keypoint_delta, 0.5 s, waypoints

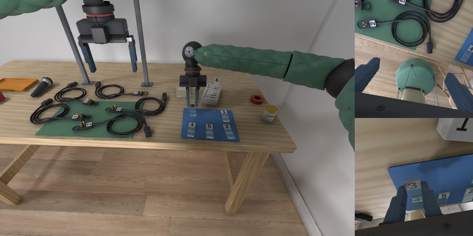R 66 420 594, 1 89 -45, 100 -1 0, 25. L -185 199 466, 0 100 0, 100 0 3, 110. Camera 463, 0 64 76, 100 0 0

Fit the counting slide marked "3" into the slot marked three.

R522421467539526619490524614 L500499499499501500499501500
